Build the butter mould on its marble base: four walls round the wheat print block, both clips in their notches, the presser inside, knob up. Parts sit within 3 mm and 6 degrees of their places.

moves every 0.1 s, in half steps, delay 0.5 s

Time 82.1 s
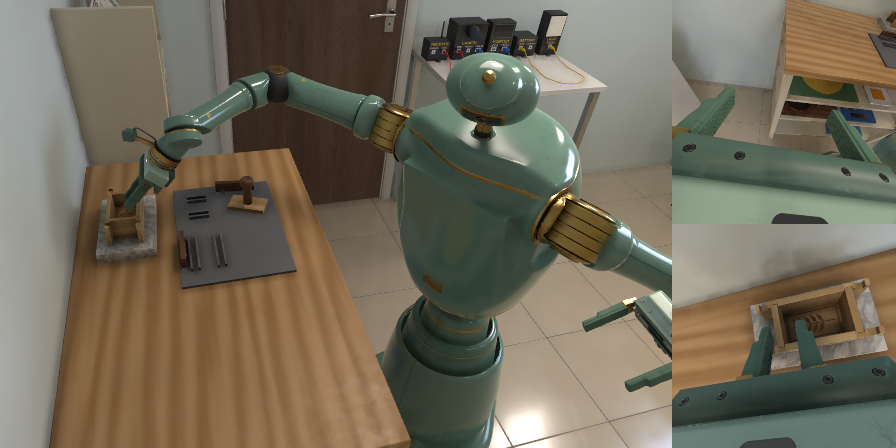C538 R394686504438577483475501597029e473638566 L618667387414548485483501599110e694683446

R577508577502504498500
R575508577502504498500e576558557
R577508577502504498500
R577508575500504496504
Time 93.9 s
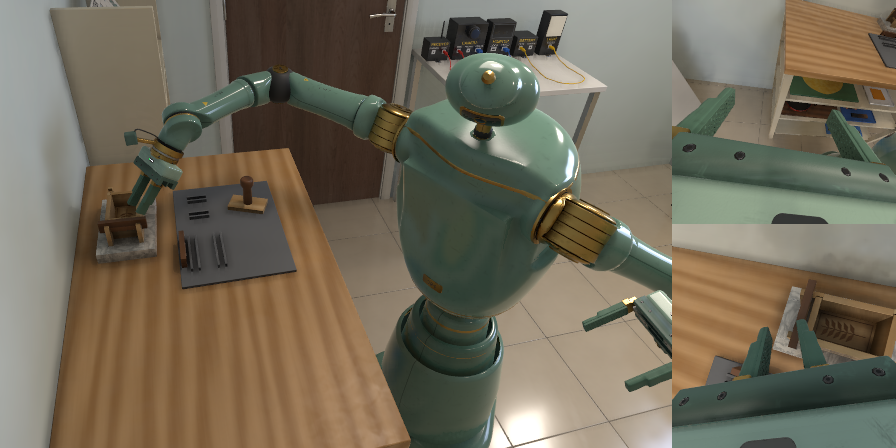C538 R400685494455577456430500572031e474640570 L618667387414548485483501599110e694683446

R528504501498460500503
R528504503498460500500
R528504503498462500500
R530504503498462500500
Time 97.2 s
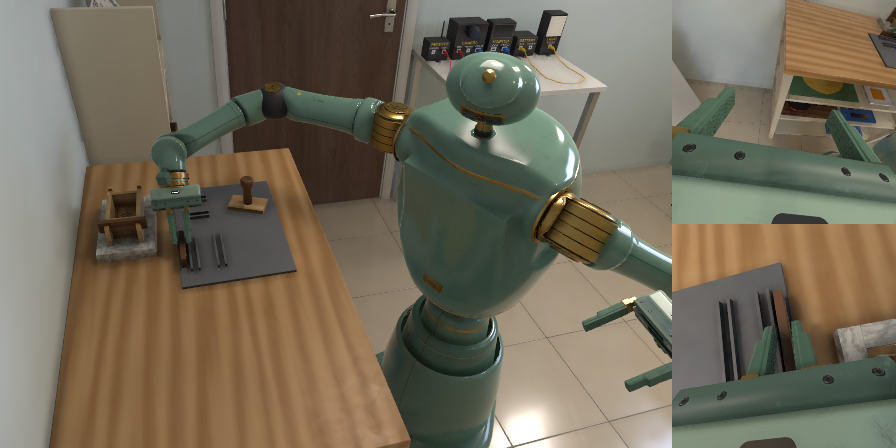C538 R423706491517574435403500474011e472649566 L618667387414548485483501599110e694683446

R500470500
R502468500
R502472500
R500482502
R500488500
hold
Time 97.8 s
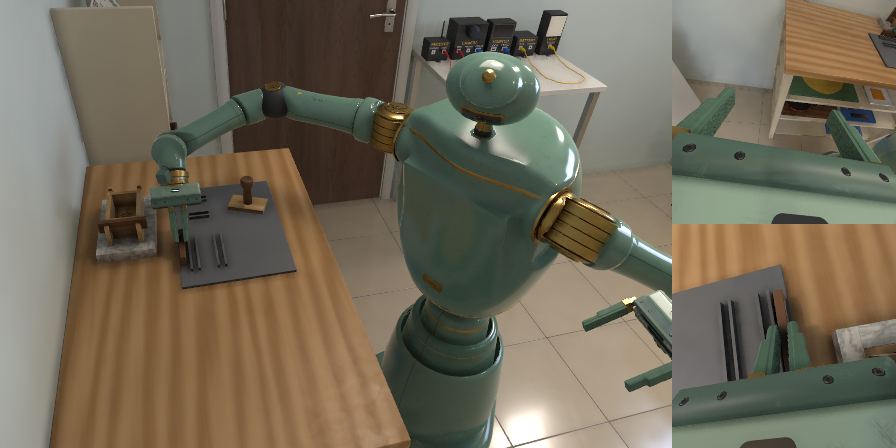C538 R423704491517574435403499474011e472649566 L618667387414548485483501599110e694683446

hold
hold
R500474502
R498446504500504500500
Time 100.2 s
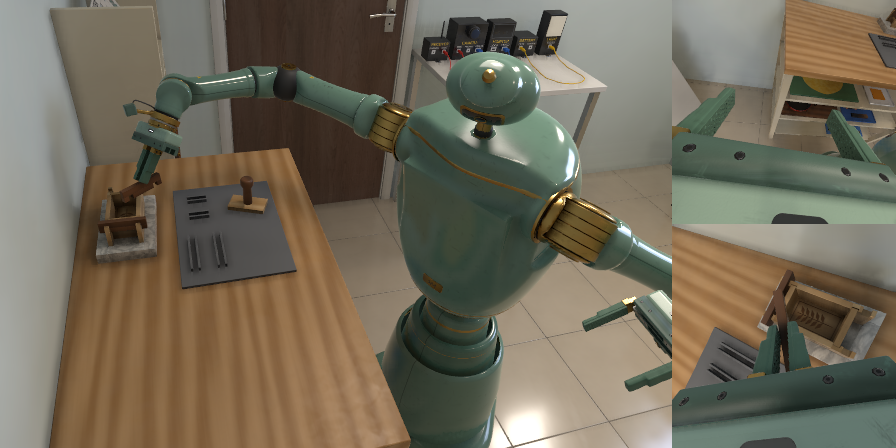C538 R396678513464575445425512566011e479642578 L618667387414548485483501599110e694683446

R467490531498536498500
R469494531496536498500
R473514527496532498500
R479534521498524498500
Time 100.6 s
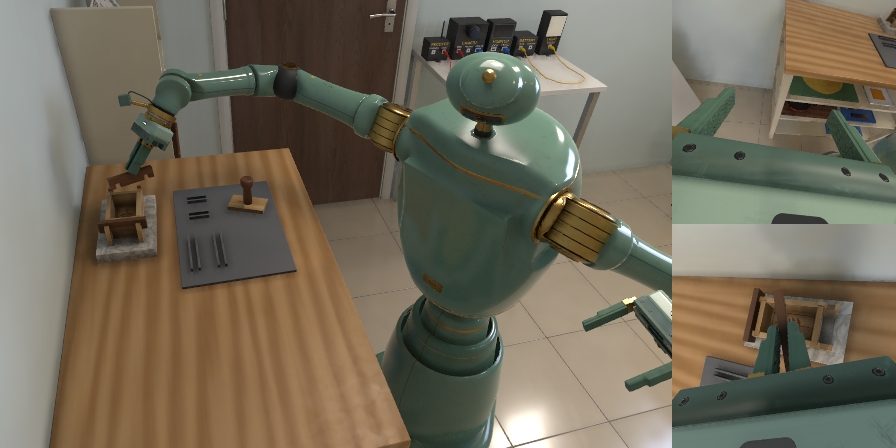C538 R389676519453575454444514582011e479641579 L618667387414548485483501599110e694683446

R488544512500512500500
R496540504500504500500
R502528502
R502518500
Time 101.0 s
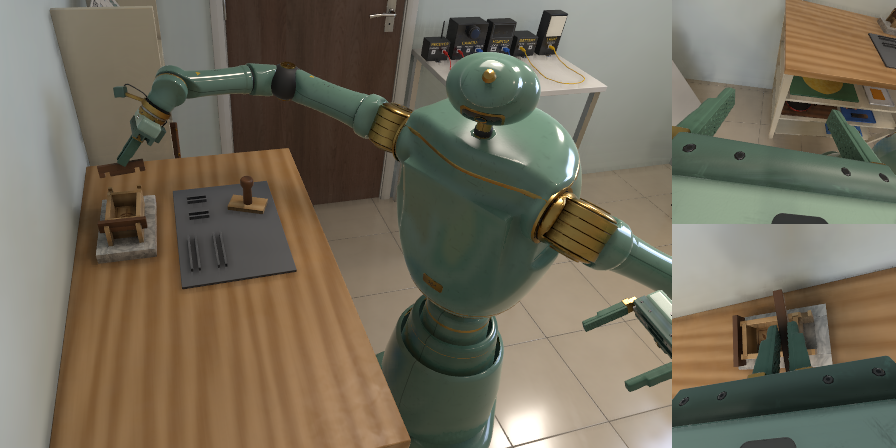C538 R383675526443575466468517593011e478640577 L618667387414548485483501599110e694683446

hold
hold
hold
R502508502498500502500
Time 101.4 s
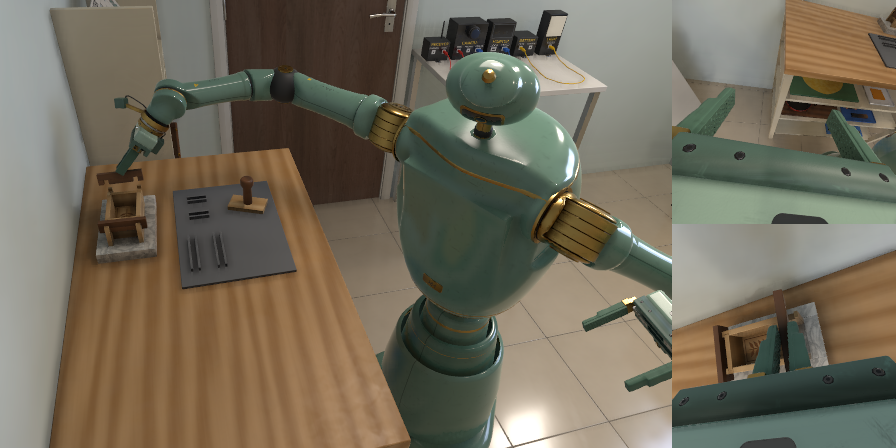C538 R380684528441576471476518595011e477642576 L618666387414548485483501599110e694683446

R500518502
R500520502
R500514500
R506508502
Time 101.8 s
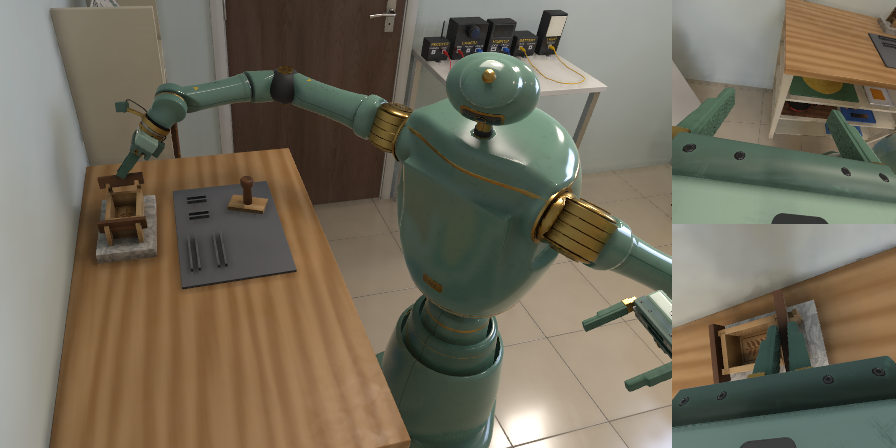C538 R380685528441576471476518595011e477643576 L618667387414548485483501599110e694683446

R510508504500500500500
R510508504
R510508502500498500500
R508508502500500502500
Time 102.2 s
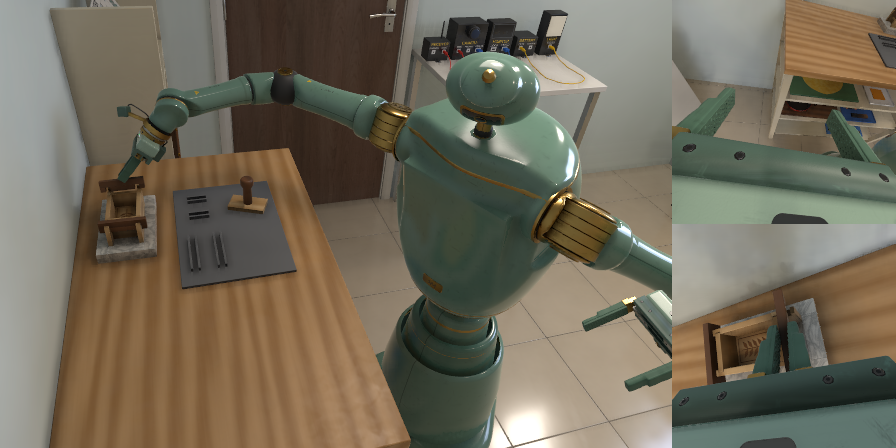C538 R380688528440575470476519595011e477644577 L618666387414548485483501599110e694683446

R504502502498500504500
R502502500
R498502500
R494502498
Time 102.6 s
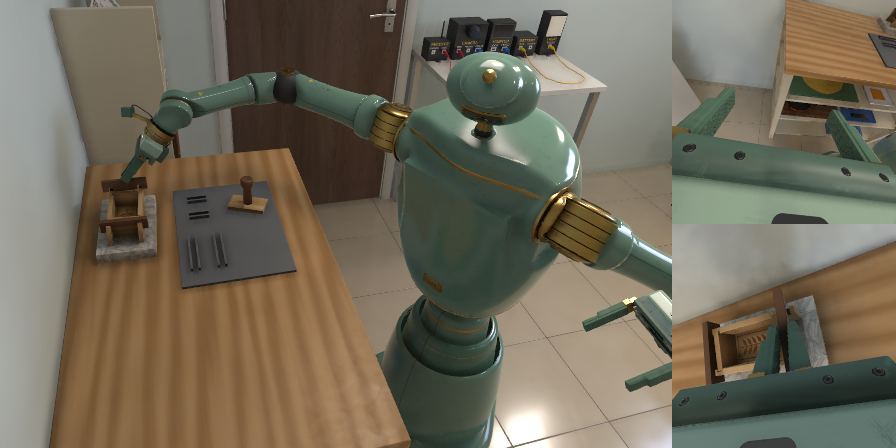C538 R382689529440574470476519595011e479645579 L618667387414548485483501599110e694683446

R494500498
hold
R500498500
hold
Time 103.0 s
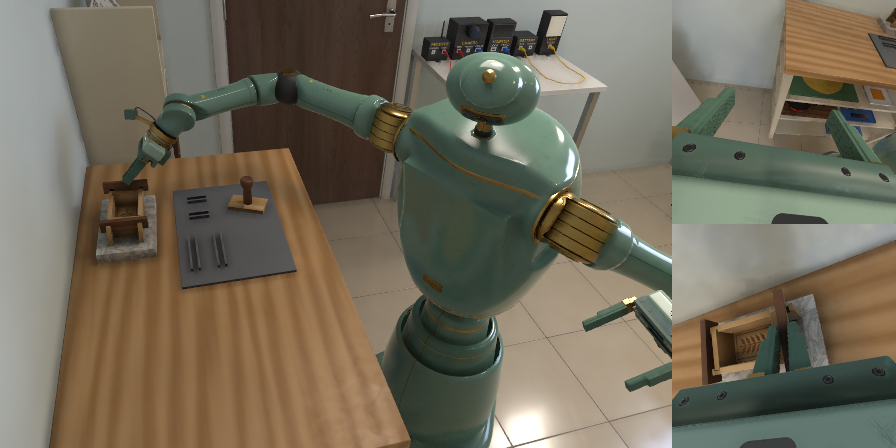C538 R382690529438572469475519595011e480646580 L618666387414548485483501599110e694683446

hold
R500502500
R500506500
R500508500e500494500
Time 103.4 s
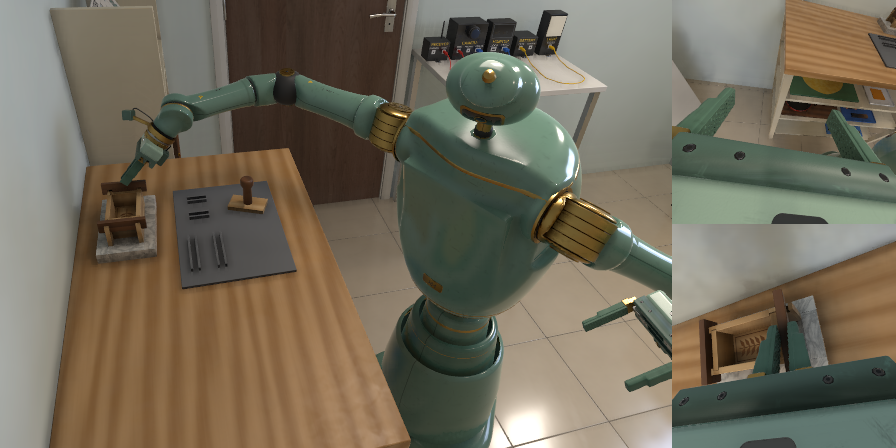C538 R381690529439573469475519595011e479645579 L618666387414548485483501599110e694683446

R500508500
R500506504
R500506506502500502500
R500508506512500504500
R500510502522500505500
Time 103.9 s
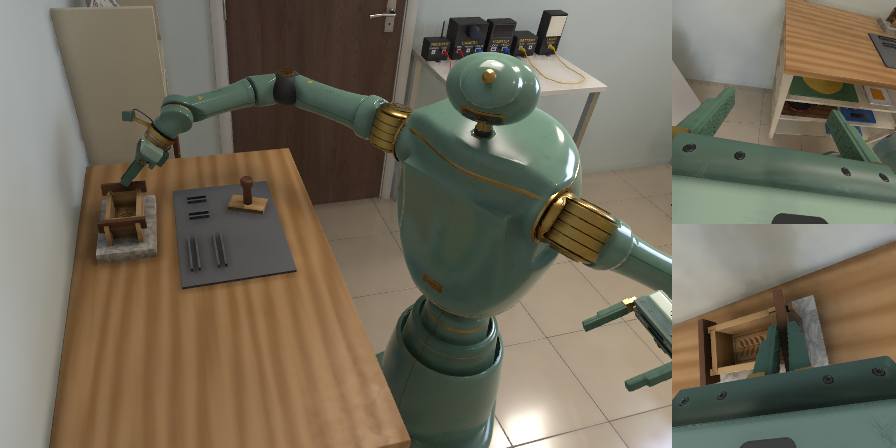C538 R381691529439573469475519595011e479645579 L618667387414548485483501599110e694683446

R500506496524500505500
R500504498520500505500
R500504498
hold
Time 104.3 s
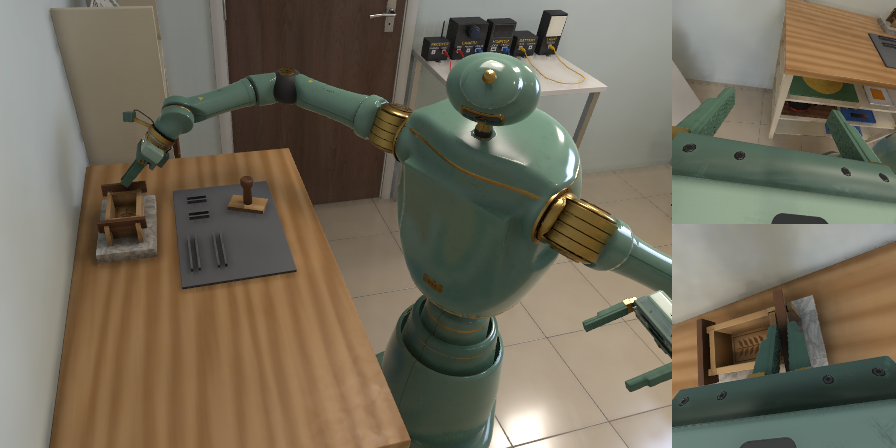C538 R381692529438572470475518595011e479645579 L618667387414548485483501599110e694683446

hold
R500504502500500500517
hold
hold
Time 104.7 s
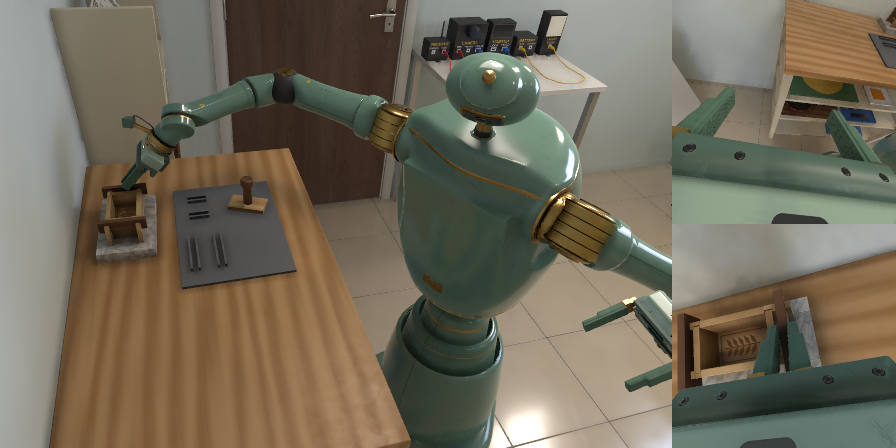C538 R381693528435574481474502597011e478644577 L618667387414548485483501599110e694683446

hold
hold
hold
R504478500
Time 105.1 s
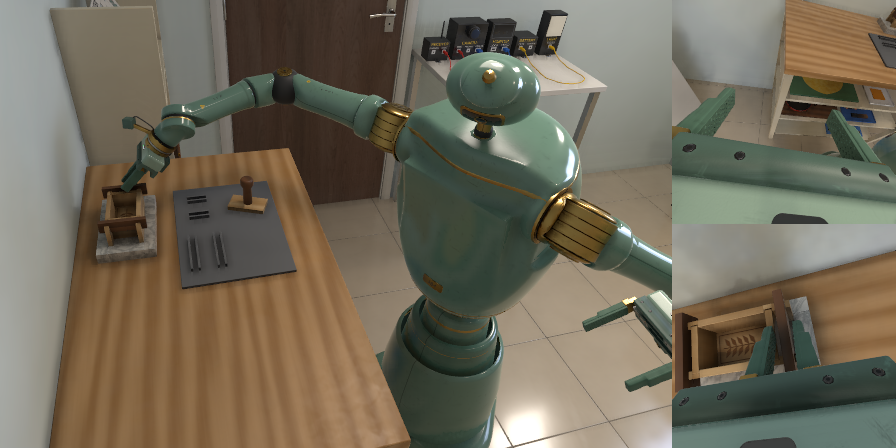C538 R381694528435574482474501597028e477644577 L618667387414548485483501599110e694683446

R514456501502496500505
R544456508502484498500
R575474513502470498505
R593486517502464496500
R595492516502464496504
R595494516502462496500
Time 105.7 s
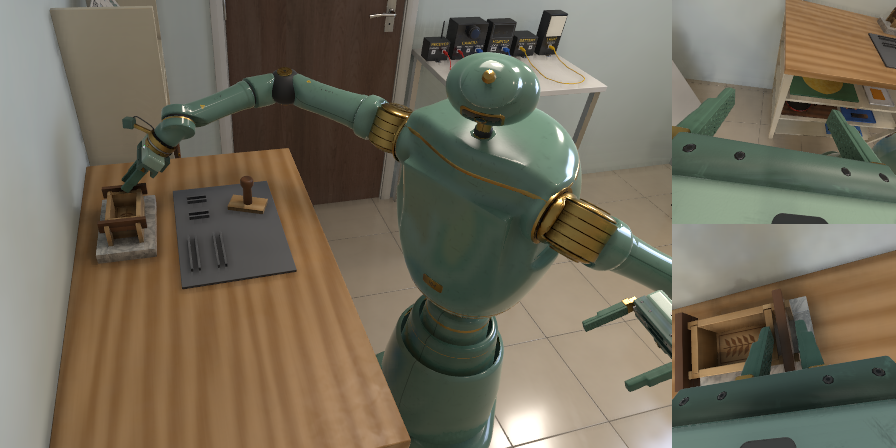C538 R381692528435574481474502597028e478644577 L618667387414548485483501599110e694683446

R597494516502462496505
R599494518502462496500e560544542
R599494518502462494505
R597496516502462494500
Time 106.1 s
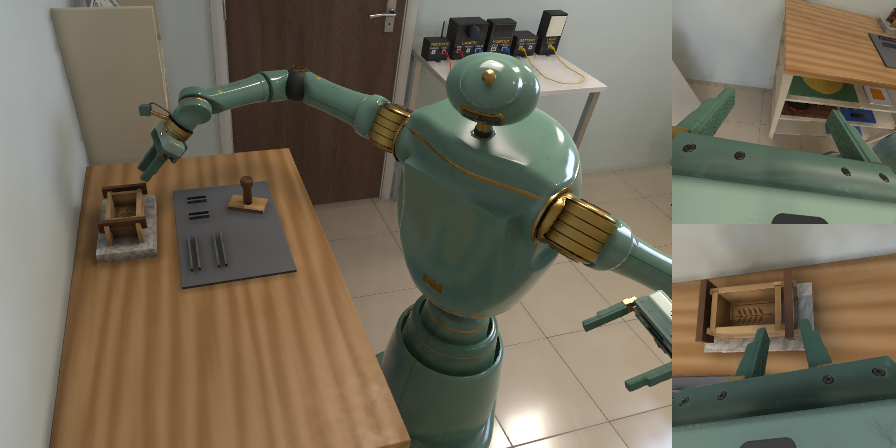C538 R395686531440575472457500590038e486647589 L618666387414548485483501599110e694683446

R597496518504462496504
R597494518504462496500
R599494520504462496505e555522522
R597494520504464496500e555520520
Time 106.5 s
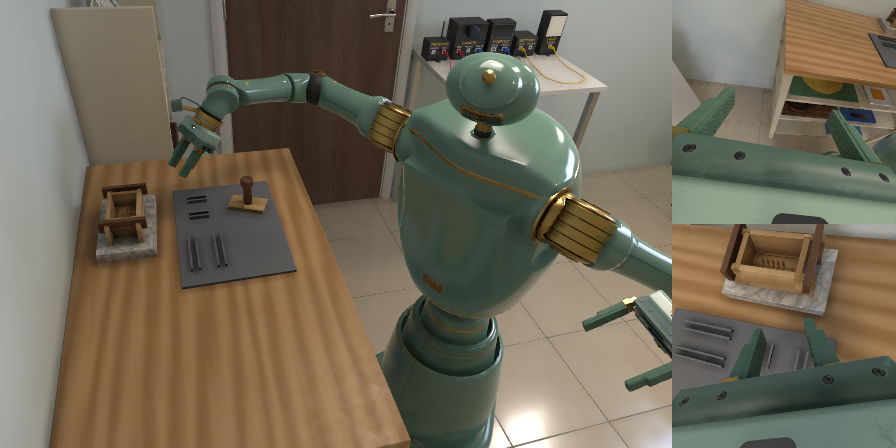C538 R416684535451577458435500576047e499655600 L618666387414548485483501599110e694683446

R589498519504466498500e551514516
R567508513502474498500e538508511
R540516506502484498500e526506507
R518518503502492498500
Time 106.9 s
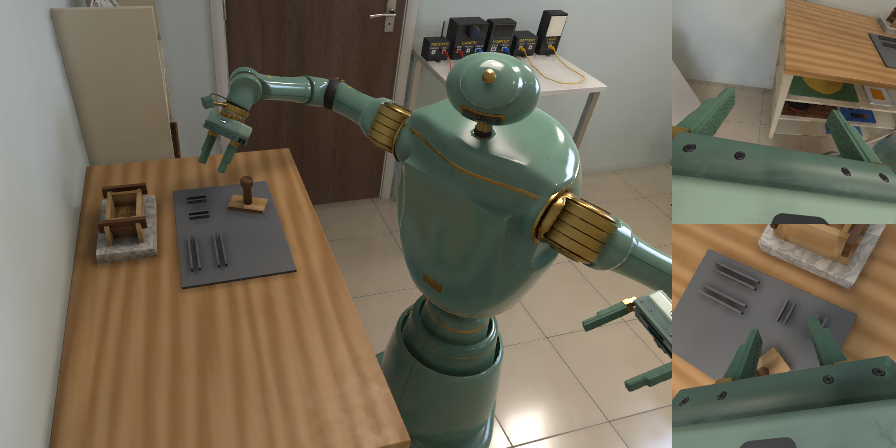C538 R436683539466579449417500556056e511661607 L618667387414548485483501599110e694683446

R506514502
hold
hold
R500500500
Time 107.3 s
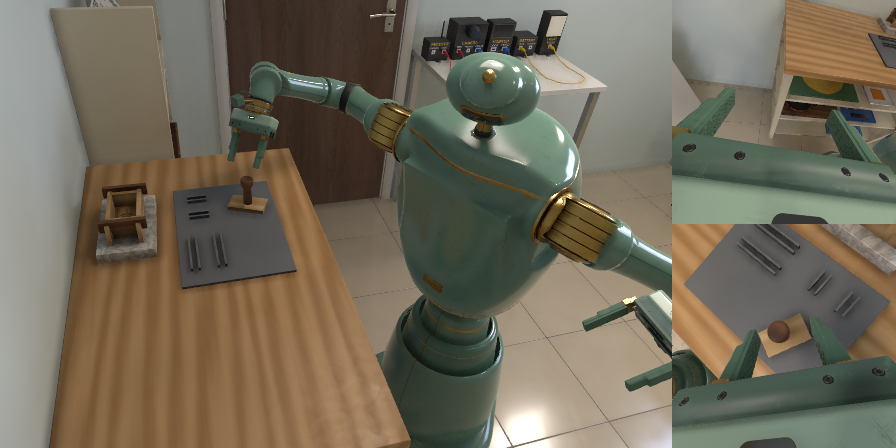C538 R454683542478580444406499535061e522665610 L618666387414548485483501599110e694683446

hold
R500502498
R496520490500498498500
R493538482
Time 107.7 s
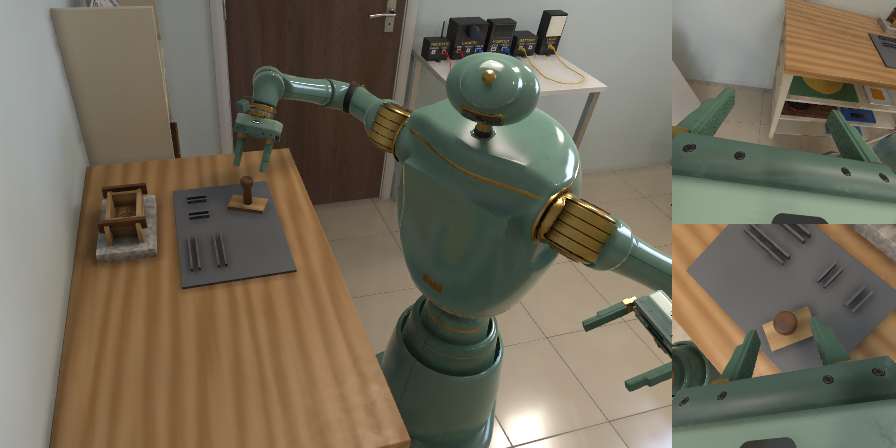C538 R456686543481581444405500532061e524665611 L618666387414548485483501599110e694683446

R491544478
R493540478e494512496
R495530484
R498516492
R500506498
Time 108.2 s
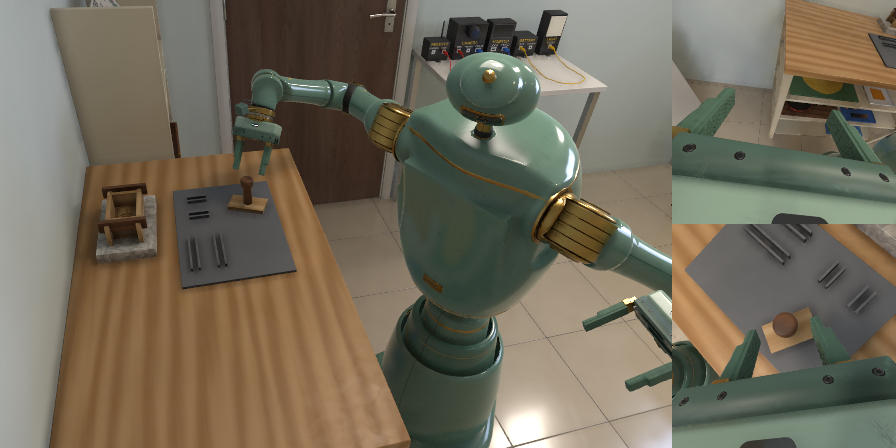C538 R456689541482581444405501531061e524665610 L618666387414548485483501599110e694683446

hold
R500500500498500500500
R500500500498500500460
R500500502500500500460
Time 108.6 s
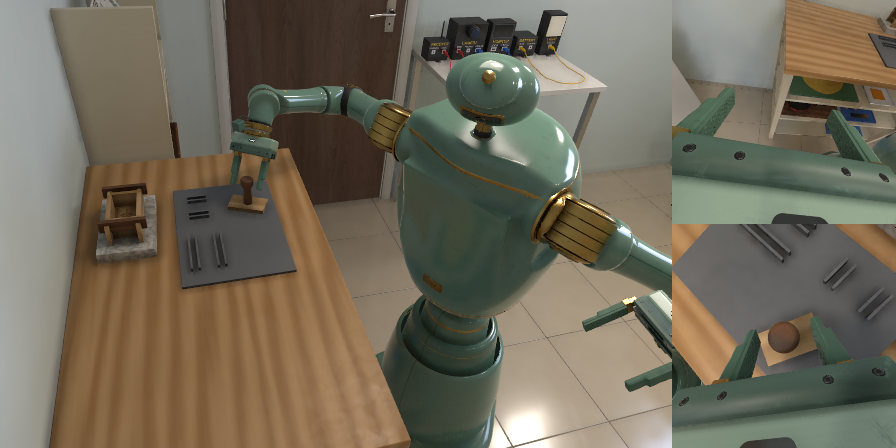C538 R454697537482581444405501531061e522667609 L618666387414548485483501599110e694683446

R502498500500500500460
R500498500500500500490
R500500500500500500490
R500500500500500500490
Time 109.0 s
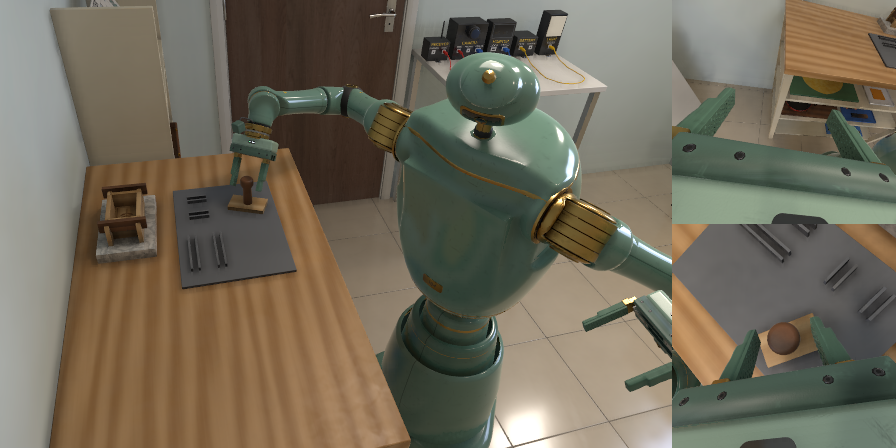C538 R454698537482581443405501531061e522667609 L618667387414548485483501599110e694683446

hold
hold
hold
hold
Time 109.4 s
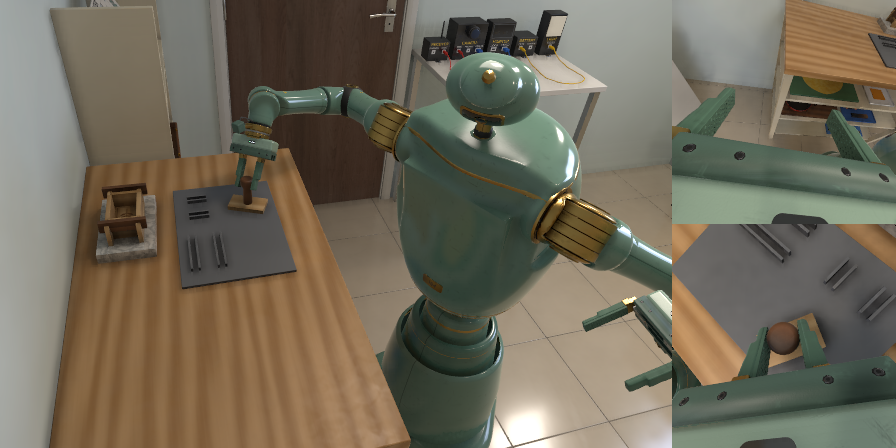C538 R454698537482581443405501531032e522667609 L618666387414548485483501599110e694683446

R500484500
R500468500
R502466500
R502474500
R500482500
R500488500
hold
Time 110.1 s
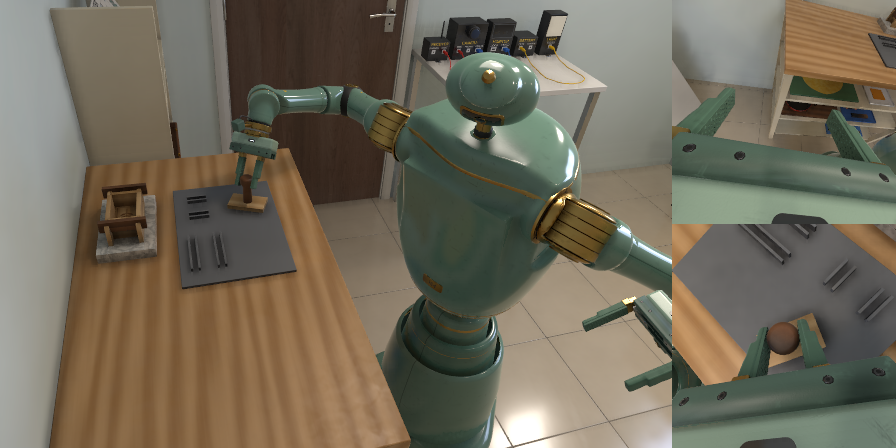C538 R454695537482581443405501531032e522667609 L618666387414548485483501599110e694683446

hold
hold
R486486497502506500500e484500495
R470474489502514502500e472496491
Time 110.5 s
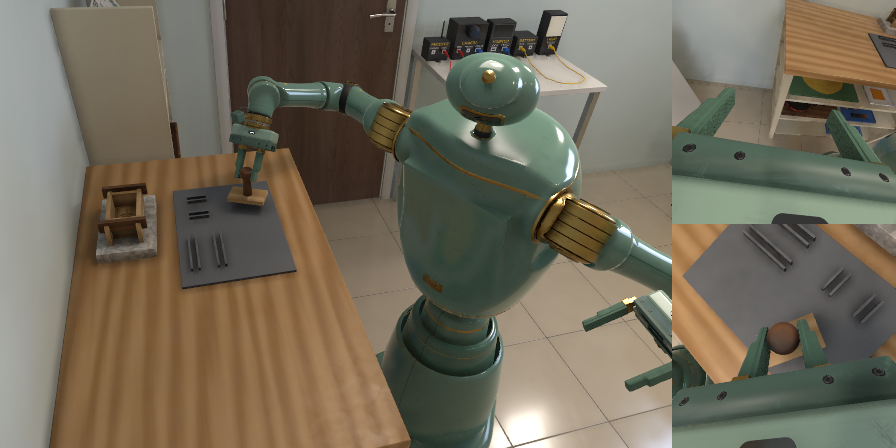C538 R454690537482581443405501531032e521665610 L618666387414548485483501599110e694683446

R447472480502524502500e455484486
R429476473504532502500e439472478
R419478469504536502500e433468473
R417478469504538502500e433462469
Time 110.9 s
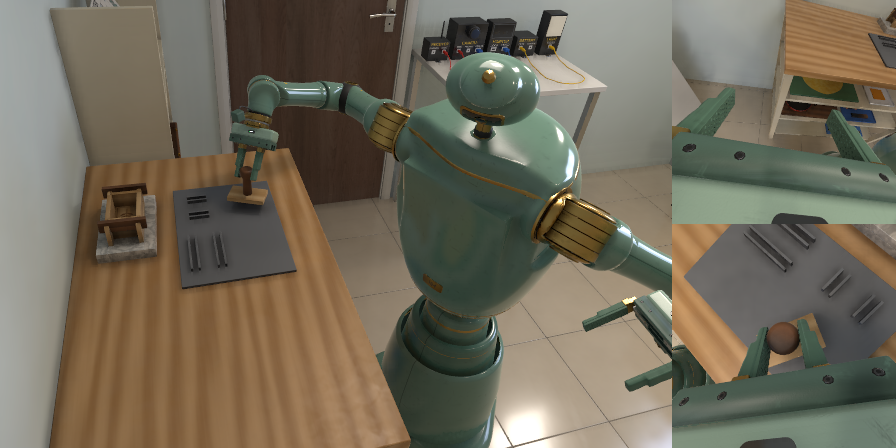C538 R454690537482581444405501531032e520665609 L618666387414548485483501599110e694683446

R417476469504538502500e435460464
R419476471504538502500
R419476469504538502500
R419476471504538502500
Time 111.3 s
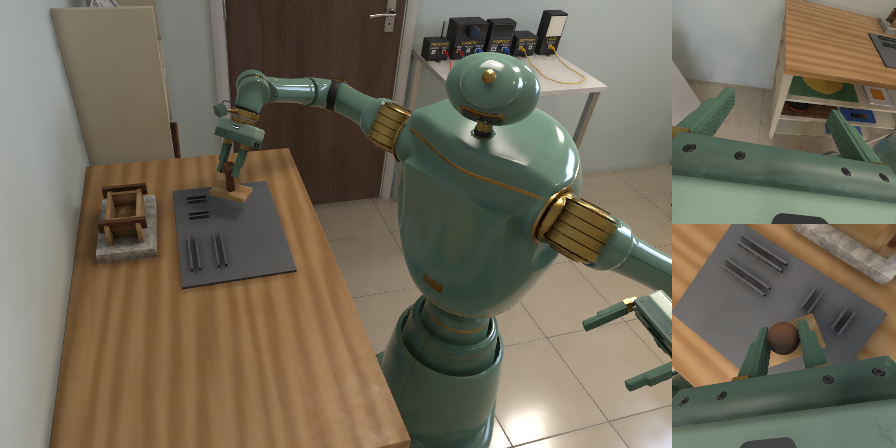C538 R440684532470582451414499551032e507660605 L618666387414548485483501599110e694683446

R419476471504538502500
R421476471504538500500
R421478471504538500500
R421478471506538500500e451454420
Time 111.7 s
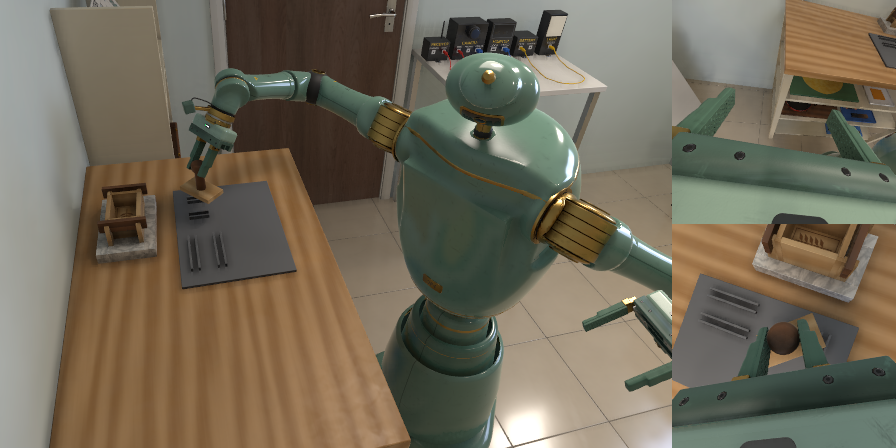C538 R424680526460583462429498571032e497653598 L618666387414548485483501599110e694683446

R423476471506536500500e455454412 Le498504498
R423476471504536500500e458460402
R423482473504538500500
R429486475504534500500
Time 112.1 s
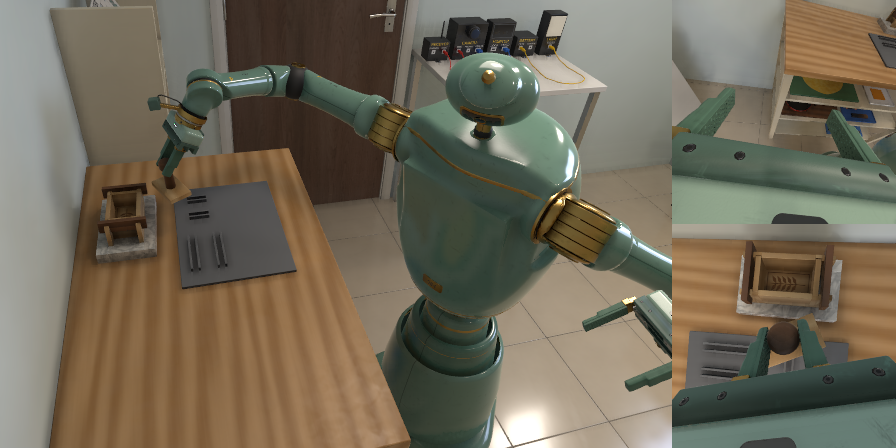C538 R405675519451585479454496589032e481642581 L618666387414548485483501599110e694683446

R455508484504522500500
R478528493502512502500
R492528500
R498516500
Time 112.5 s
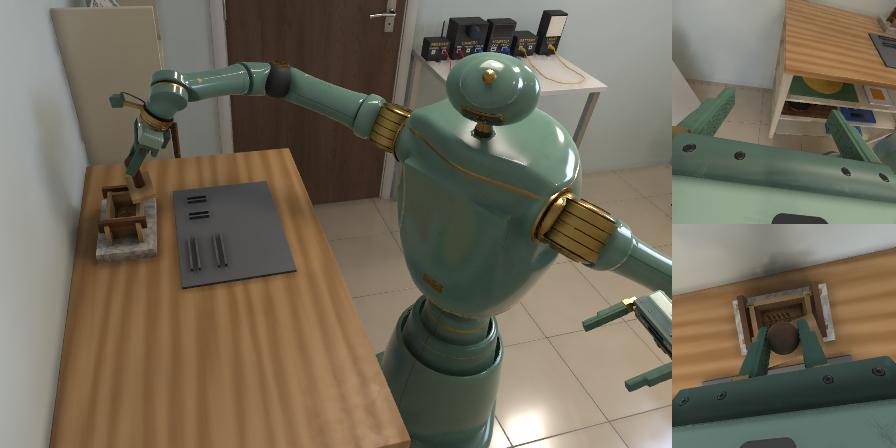C538 R390671513450586493476494597032e473635566 L618667387414548485483501599110e694684446

R502506500
R502502500
hold
hold
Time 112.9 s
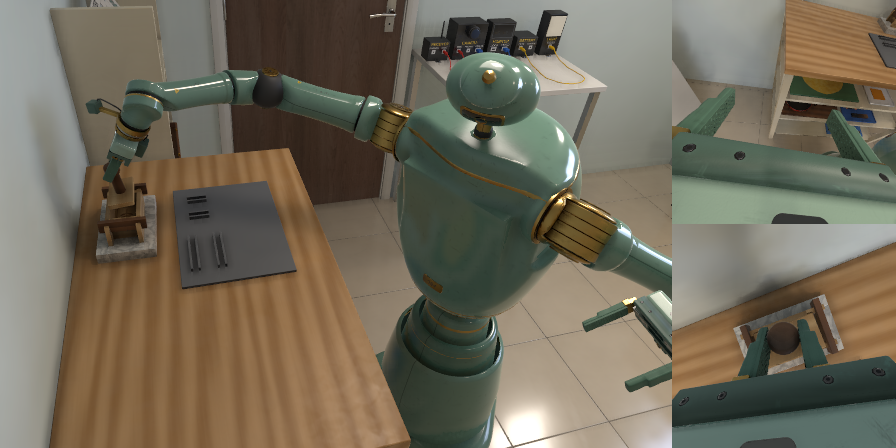C538 R381674510449586503491491599032e469633549 L618667387414548485483501599110e694684446

R500506502498500500500
R502514502
R502518502
R500516500
R498510496
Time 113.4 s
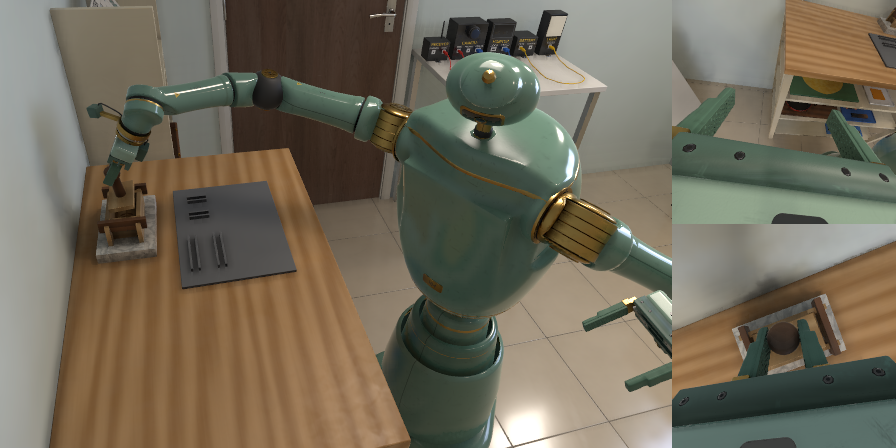C538 R381676510449586503490491599032e469634549 L618666387414548485483501599110e694684446

R498504494498500500500
R502504500492502506500
R508508508487502515500
R508510510487500515500
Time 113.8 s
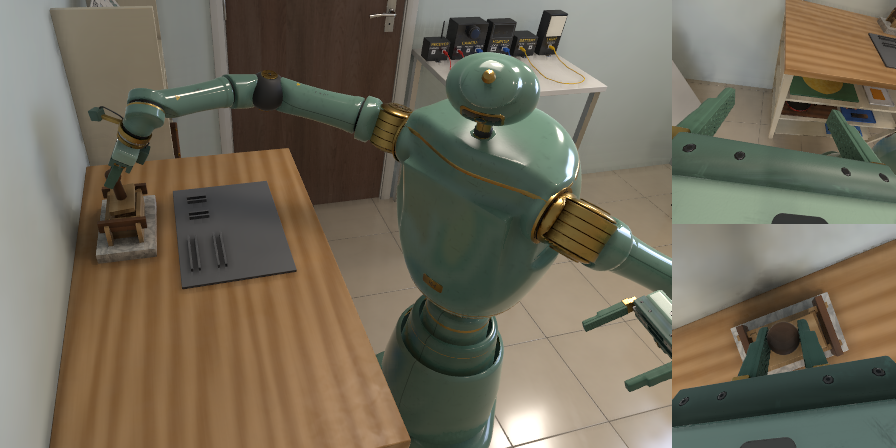C538 R381679510449586502490492599032e469636550 L618666387414548485483501599110e694684446

R508510508488500510500
hold
hold
hold
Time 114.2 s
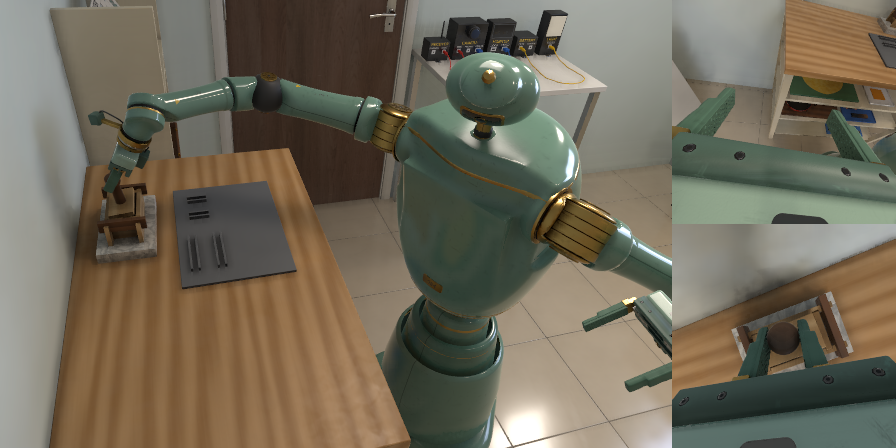C538 R381680509448585500491494599032e469637551 L618667387414548485483501599110e694684446

hold
R500510502
R502524502
R502528500
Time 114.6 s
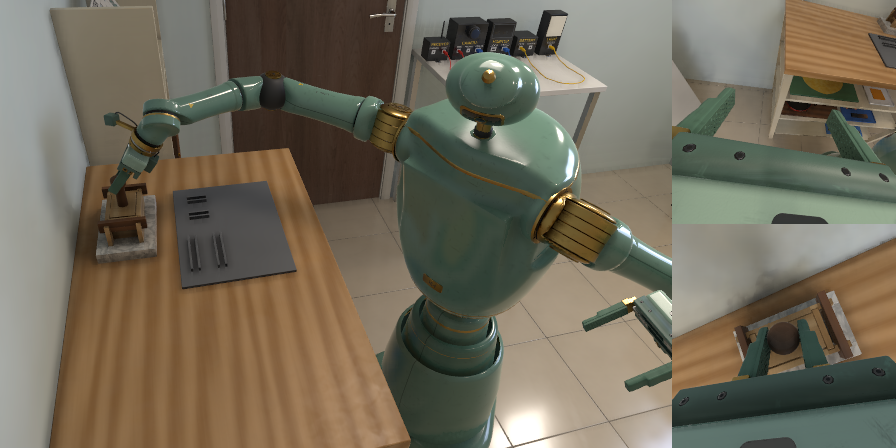C538 R383682511441580494492502600032e471640561 L618666387414548485483501599110e694684446

R500524500
R500518500
R502514502
R502506502
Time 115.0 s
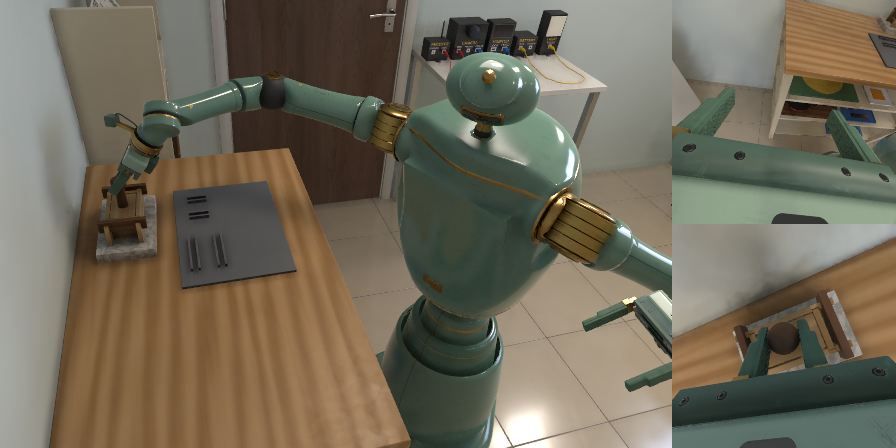C538 R383684511441581494492501600032e470640561 L618667387414548485483501599110e694684446

hold
hold
R500504500500500498522
hold
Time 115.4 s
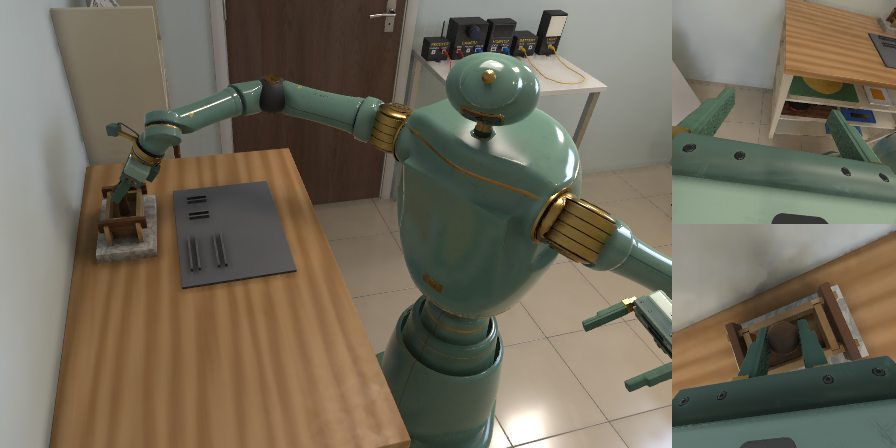C538 R383689511441581494492501600032e470642561 L618667387414548485483501599110e694684446

hold
hold
R502494502
R510478502
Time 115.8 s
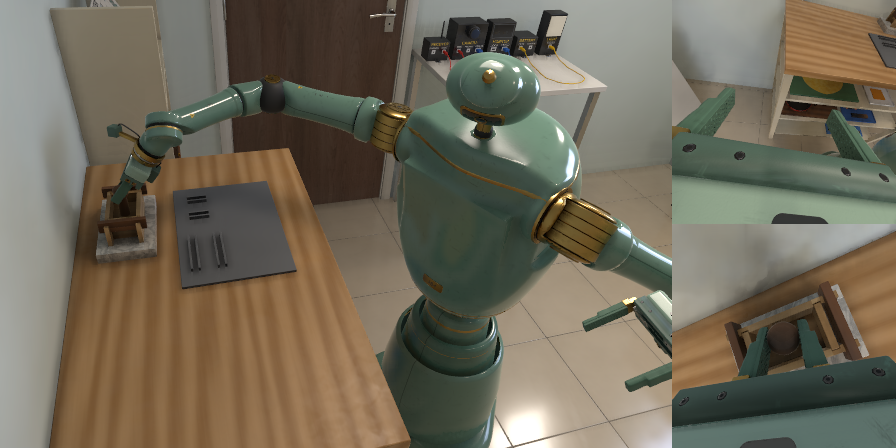C538 R383689511441580494492501600037e470643561 L618667387414548485483501599110e694684446

R520460503
R530442503
R536430503
R538426503500500500500
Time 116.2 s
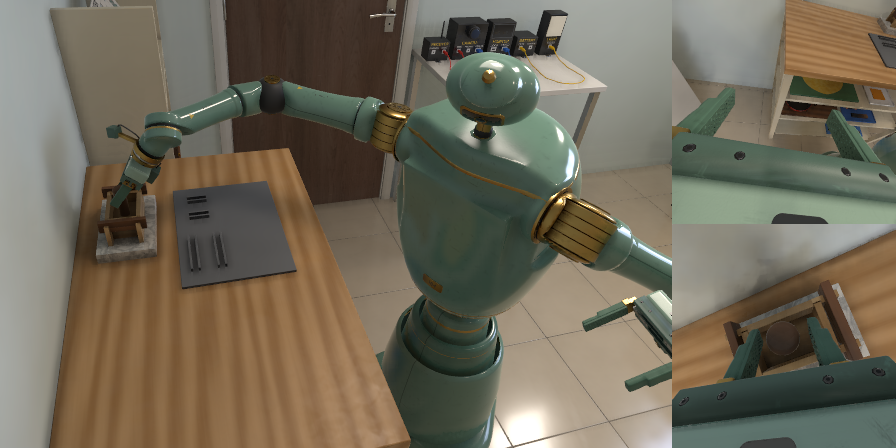C538 R383690511441581494492501600054e470643561 L618667387414548485483501599110e694684446

R538426503
R532440503
R524456503500500500500
R514472501
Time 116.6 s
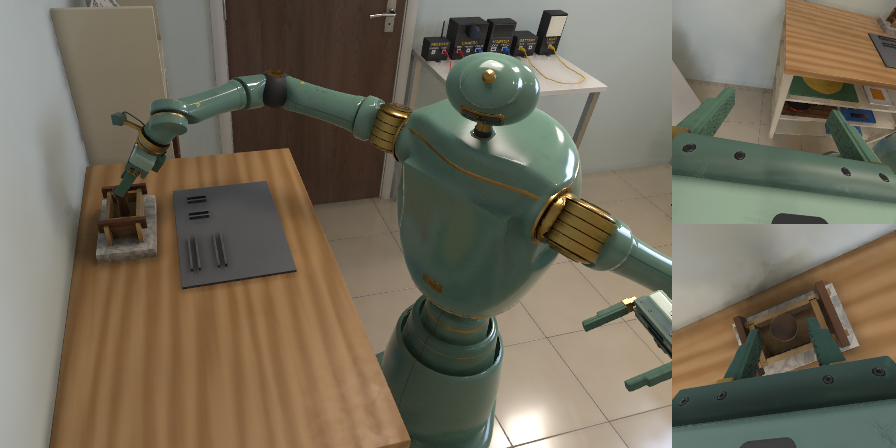C538 R388678512441581494492501600054e472639565 L618666387414548485483501599110e694684446

R508484502
hold
hold
R500500500
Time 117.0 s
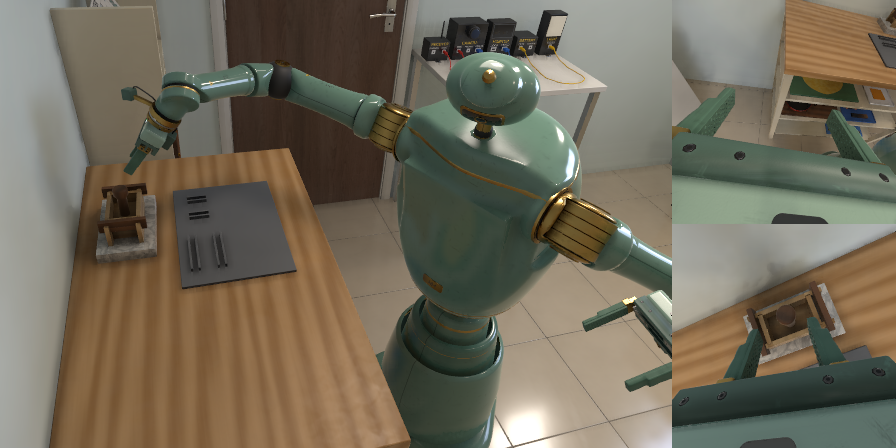C538 R395666512441580494492502600054e474636568 L618667387414548485483501599110e694684446

Re502494500
hold
hold
hold
hold
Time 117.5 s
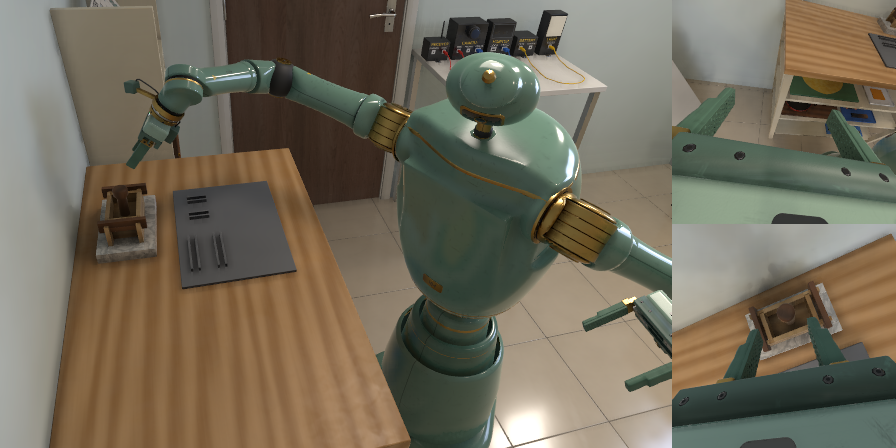C538 R396663512441581494492502600054e475635569 L618667387414548485483501599110e694684446

hold
hold
hold
hold
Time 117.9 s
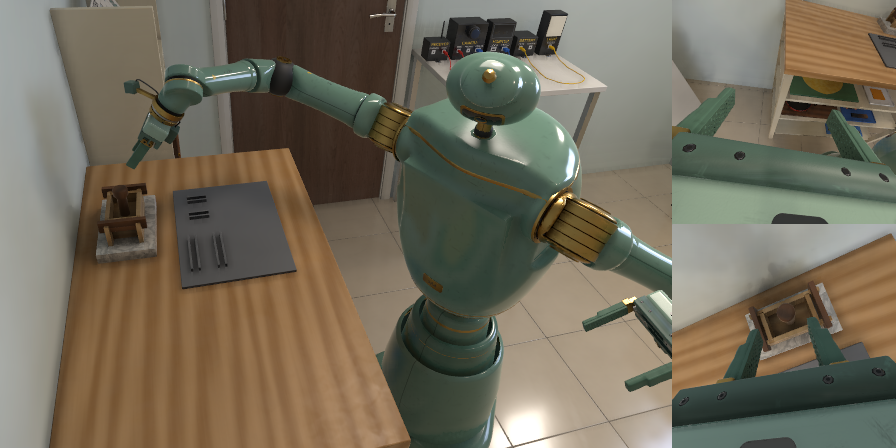C538 R396664512441581494492502600054e475634569 L618667387414548485483501599110e694684446

hold
hold
hold
hold
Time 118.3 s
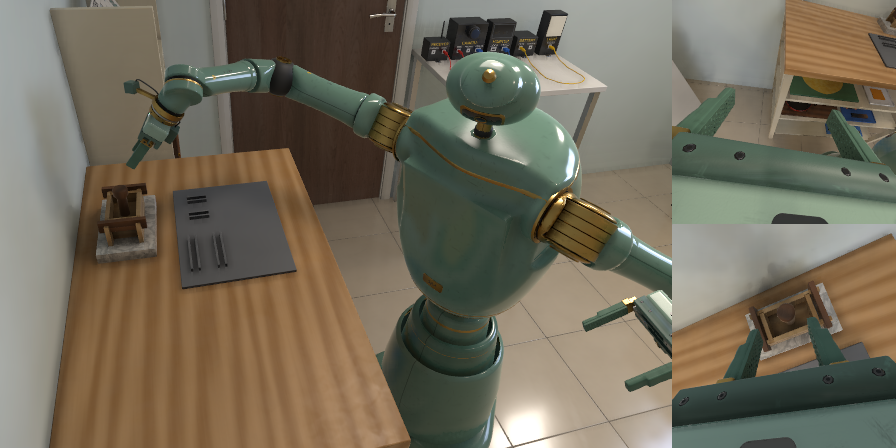C538 R396664512441581494492502600054e475634569 L618667387414548485483501599110e694684446

hold
hold
hold
hold
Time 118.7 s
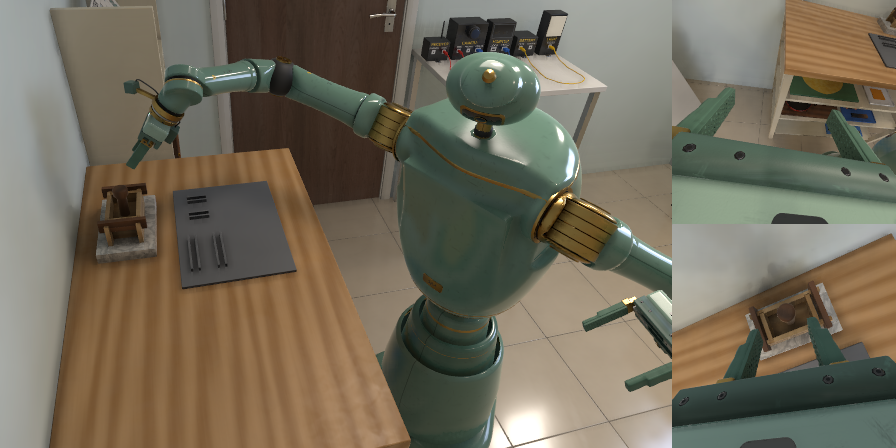C538 R396664512441581494492502600054e475634569 L618667387414548485483501599110e694684446

done
